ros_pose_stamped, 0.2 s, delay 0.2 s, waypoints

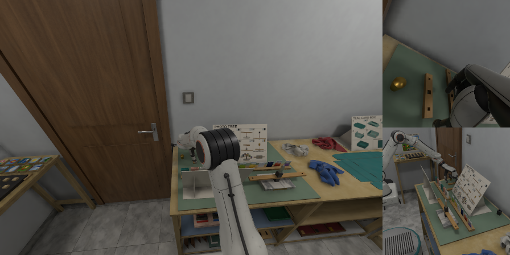R 738 32 61, -4 -22 -97, 88 -46 7, 49, tips 21 18 177, 22 114 178, 9 62 105, -14 57 94, -30 55 84. Base. Camera 31 149 775, 84 -8 -53, -9 -100 0
pose: {position: {x: 0.7379, y: 0.0321, z: 0.0607}, orientation: {x: 0.852, y: 0.511, z: -0.075, w: 0.084}}
gripper: {position: 0.0489}
thumb: {thumb_x: 0.0210, thumb_y: 0.0179, thumb_z: 0.1769}
index: {index_x: 0.0217, index_y: 0.1144, index_z: 0.1778}
middle: {middle_x: 0.0085, middle_y: 0.0617, middle_z: 0.1052}
ring: {ring_x: -0.0141, ring_y: 0.0567, ring_z: 0.0936}
little: {little_x: -0.0301, little_y: 0.0552, little_z: 0.0845}
base: {forward: 0.0000, left: 0.0000, turn_left: 0.000}

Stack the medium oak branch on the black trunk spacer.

pose: {position: {x: 0.7391, y: 0.0373, z: 0.0513}, orientation: {x: 0.856, y: 0.504, z: -0.076, w: 0.083}}
gripper: {position: 0.0499}
thumb: {thumb_x: 0.0209, thumb_y: 0.0180, thumb_z: 0.1769}
index: {index_x: 0.0220, index_y: 0.1146, index_z: 0.1784}
middle: {middle_x: 0.0086, middle_y: 0.0617, middle_z: 0.1054}
ring: {ring_x: -0.0141, ring_y: 0.0567, ring_z: 0.0935}
little: {little_x: -0.0305, little_y: 0.0554, little_z: 0.0844}
base: {forward: 0.0000, left: 0.0009, turn_left: 0.000}
